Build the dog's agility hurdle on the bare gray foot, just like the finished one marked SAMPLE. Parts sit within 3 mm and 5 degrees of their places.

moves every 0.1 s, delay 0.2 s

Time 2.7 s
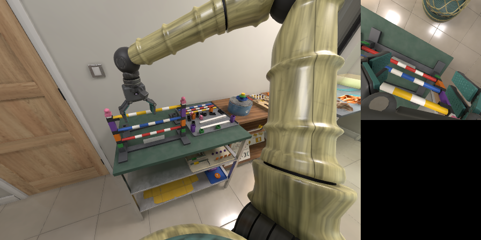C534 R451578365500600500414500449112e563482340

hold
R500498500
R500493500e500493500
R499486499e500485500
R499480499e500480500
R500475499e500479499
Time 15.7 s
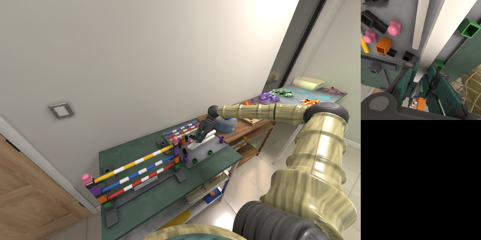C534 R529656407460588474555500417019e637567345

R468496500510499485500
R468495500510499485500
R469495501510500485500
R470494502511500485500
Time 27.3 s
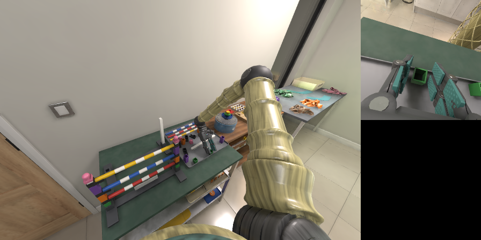C534 R555677401535571439413500450042e578540377

hold
R500499500500500500493
hold
R499499499500500500504
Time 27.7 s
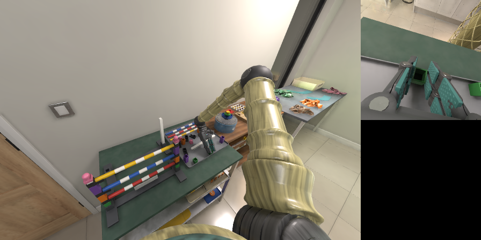C534 R555677401535571439413500450026e578540377

R499500499
hold
hold
hold
hold
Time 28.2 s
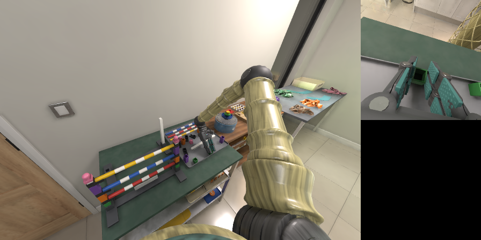C534 R555677401535571439413500450026e578540377

R500490499
R499479500
R492469501500503500500e507484492
R484463501499508500500e508483491
R475463503499513500500e503484492
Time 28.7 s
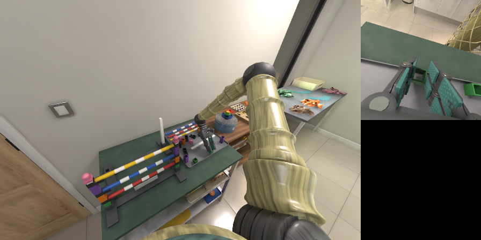C534 R554671401534571439413500451026e579537375

R467465505500516500500e499487495
R462467506500518500500e497489496
R462469506499518500500e497491497
R463470505499518500500
